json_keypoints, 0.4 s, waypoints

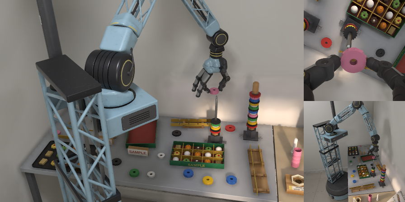R 693 171 1094, -2 1 -100, -95 32 3, 43, tips 0 -36 176, 30 95 176, 0 30 178, -30 95 176. Base. Camera -409 -1048 2009, 44 74 -51, 84 -54 -6
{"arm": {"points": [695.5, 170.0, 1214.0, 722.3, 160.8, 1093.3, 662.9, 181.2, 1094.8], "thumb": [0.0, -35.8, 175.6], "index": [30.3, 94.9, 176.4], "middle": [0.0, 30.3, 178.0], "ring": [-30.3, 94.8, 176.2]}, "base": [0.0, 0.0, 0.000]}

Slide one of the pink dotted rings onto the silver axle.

{"arm": {"points": [701.3, 156.4, 1196.0, 722.0, 153.6, 1075.4, 674.2, 160.1, 1076.7], "thumb": [0.0, -27.5, 173.8], "index": [30.3, 95.7, 175.9], "middle": [0.0, 19.9, 175.3], "ring": [-30.3, 94.8, 176.3]}}
